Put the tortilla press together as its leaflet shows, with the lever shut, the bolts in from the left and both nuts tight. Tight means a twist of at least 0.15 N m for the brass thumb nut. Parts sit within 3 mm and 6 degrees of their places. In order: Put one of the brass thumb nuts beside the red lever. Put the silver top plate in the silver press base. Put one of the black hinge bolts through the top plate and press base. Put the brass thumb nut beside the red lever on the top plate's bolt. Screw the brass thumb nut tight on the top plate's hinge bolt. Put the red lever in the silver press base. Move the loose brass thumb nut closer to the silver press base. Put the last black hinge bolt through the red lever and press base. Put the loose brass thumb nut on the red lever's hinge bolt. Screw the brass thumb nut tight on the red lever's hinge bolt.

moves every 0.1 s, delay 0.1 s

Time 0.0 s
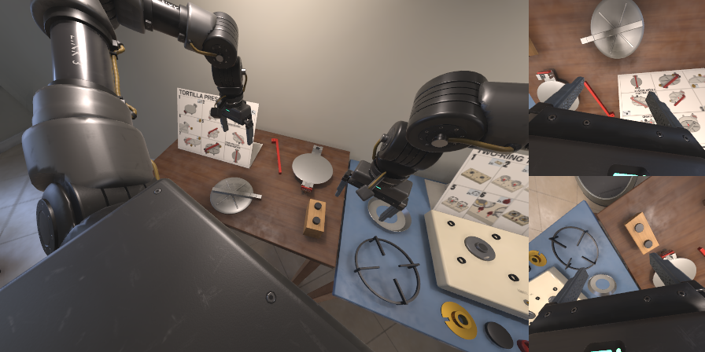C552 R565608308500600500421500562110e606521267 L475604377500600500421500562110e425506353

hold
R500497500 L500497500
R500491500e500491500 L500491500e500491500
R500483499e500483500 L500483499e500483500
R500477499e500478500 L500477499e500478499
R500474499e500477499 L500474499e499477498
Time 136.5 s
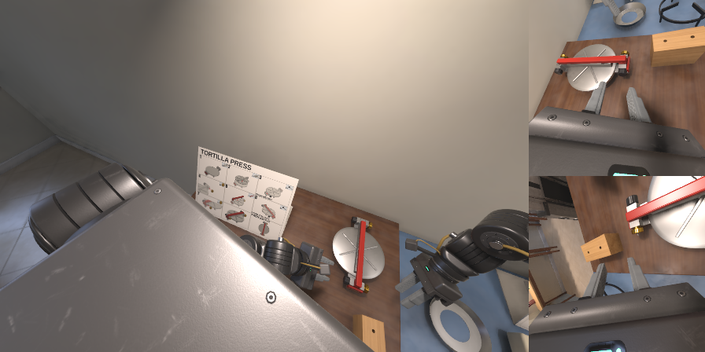C552 R597651259457583465535551578038e639555235 L551654276577564498464541416038e436643287

hold
hold
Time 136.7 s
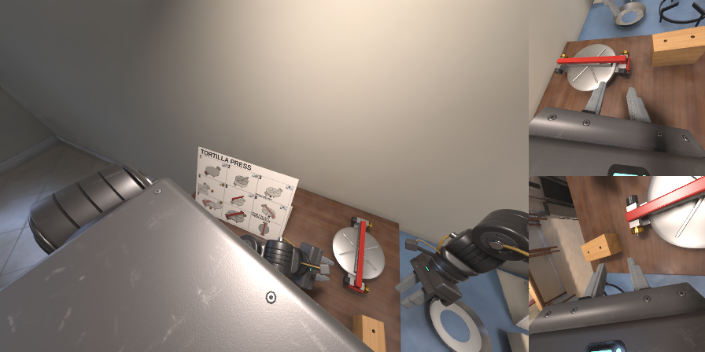C552 R597651259457583465535552578038e639555235 L551654276577564498464541416038e436643287

done
